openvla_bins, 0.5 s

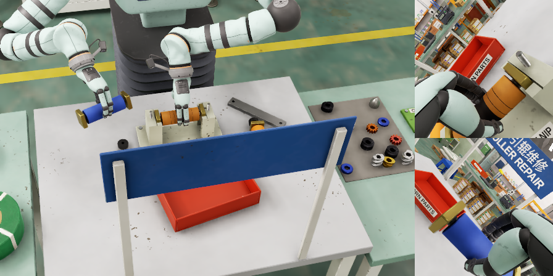R -261 -73 1517, 12 84 53, 51 40 -76, 31, tips 13 17 104, 17 60 105, 3 60 106. L -76 -59 1651, -5 67 74, -24 -72 65, 30, tips 13 -17 105, 18 -59 106, 3 -60 106. Base. Camera 1263, 5 -67 -74

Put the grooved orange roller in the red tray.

128 128 128 128 128 128 50 128 128 128 128 128 128 128 128 128 129 114 112 128 128 128 48 128 128 128 128 128 128 128 128 128 128 128 128
